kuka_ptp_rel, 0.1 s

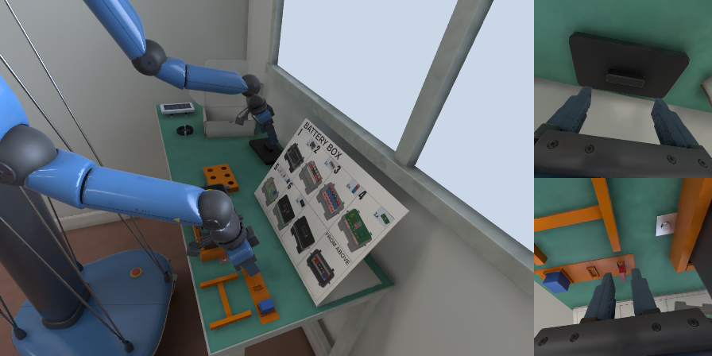R joints 1 7 71 9 -56 -23, 544 -194 36, 37 12 -92, -32 95 0, 26. L joints 16 21 59 -3 -56 7, 623 376 85, 39 15 -91, -36 93 0, 86. Torso joints 789. Base. Camera 505 -624 621, 10 80 -60, 99 -6 8

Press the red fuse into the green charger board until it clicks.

R: PTP_REL {A1 -0.05, A2 0.13, A3 -0.77, A4 0.05, A5 0.64, A6 -0.06}
R: GRIP(17.4)
L: PTP_REL {A1 0.01, A2 -0.03, A3 0.06, A4 0.01, A5 -0.02, A6 -0.01}
